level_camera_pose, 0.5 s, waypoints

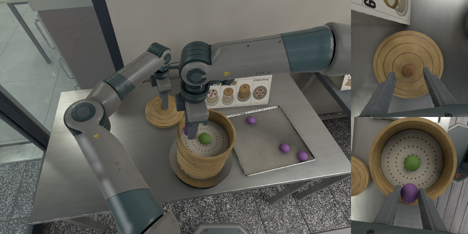R 41 530 322, 0 100 0, 15 0 -99, 37. L -62 706 584, 0 100 0, 27 0 -96, 58. Base. Camera 802, -1 82 57, 100 1 0
R510632331500600500515500401037 L484676396500600500527500404058 B500500500

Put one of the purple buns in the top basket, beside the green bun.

R510647331500600500515500401035
